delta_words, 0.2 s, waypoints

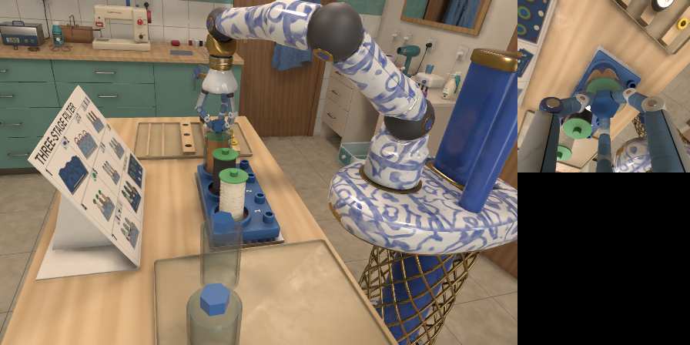R -78 356 896, 0 100 0, 95 0 31, 30, tips 0 -22 145, 22 10 145, -19 13 145. Base. Camera 552, 4 49 87, 100 -9 0

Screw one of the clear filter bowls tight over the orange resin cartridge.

R right 2 up 1 near 2 tipnear 1 cw 8 close 15t500521489i469489481m527480481 B500500500
